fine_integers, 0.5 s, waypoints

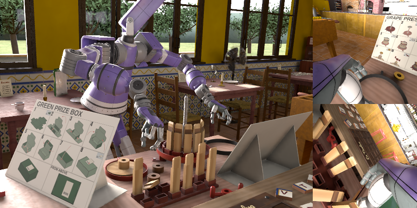R 544 -438 211, -2 -34 -94, 100 -4 0, 30, tips 15 24 125, 24 69 125, 6 69 125, -10 40 66. L 502 298 133, 29 -50 -82, -87 -50 0, 68, tips 15 -5 125, 24 -88 125, 6 -88 125, -10 -41 65. Base. Camera 1192 -1328 616, -56 80 -22, 82 58 3
54398,-43810,21130,20767,19982,-3671,3011,1470,2408,12468,2385,6911,12539,638,6925,12533,-953,4010,6574,50221,29818,13343,23689,-13678,7502,6827,1467,-502,12461,2402,-8827,12549,601,-8831,12531,-1005,-4071,6545,0,0,0

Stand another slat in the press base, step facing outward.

53450,-48293,20621,23612,16882,-4271,3012,1486,2416,12470,2461,6897,12540,562,6903,12514,-952,4018,6575,50237,29819,13335,23688,-13677,7501,6838,1477,-459,12458,2400,-8845,12548,595,-8883,12530,-1003,-4075,6511,1,0,-1
